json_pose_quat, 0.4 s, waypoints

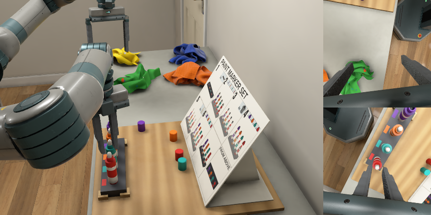R 455 -162 166, 0 0 -100, 95 31 0, 27. L 484 384 235, -5 -10 -99, -97 -24 7, 128. Camera 496 -974 746, 12 86 -50, 99 -16 -4
{"right": {"position": [0.455, -0.162, 0.166], "rotation": [0.000, 0.588, 0.809, 0.000], "gripper": 0.027}, "left": {"position": [0.484, 0.384, 0.235], "rotation": [0.055, 0.788, -0.613, 0.012], "gripper": 0.128}}

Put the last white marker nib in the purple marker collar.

{"right": {"position": [0.455, -0.162, 0.171], "rotation": [-0.001, 0.588, 0.809, 0.000]}, "left": {"position": [0.605, 0.334, 0.195], "rotation": [0.187, 0.883, -0.428, 0.048]}}
